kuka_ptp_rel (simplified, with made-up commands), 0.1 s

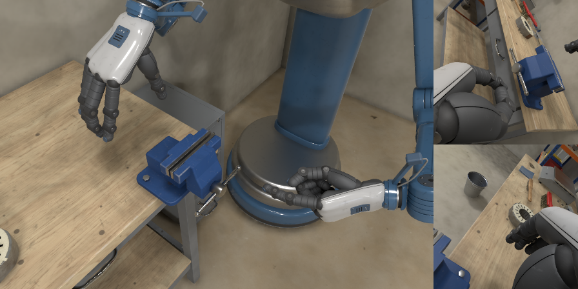R joints 54 11 -38 95 19 -101 39, 832 -39 187, 0 0 -100, 100 0 0, 136, tips 21 -15 175, 30 148 177, 6 149 178, -18 150 173, -40 147 146. L joints 6 26 10 93 96 -80 28, 637 275 51, -25 -96 -11, -93 20 32, 0, tips 47 -110 134, 41 -156 172, 8 -57 91, -14 -54 83, -31 -53 77. Torso joints 443. Camera 1165 447 680, -54 -42 -73, -62 78 1

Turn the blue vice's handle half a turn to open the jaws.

L: PTP_REL {A1 0.22, A2 -1.52, A3 0.21, A4 -2.30, A5 2.13, A6 -0.42, A7 -0.51}
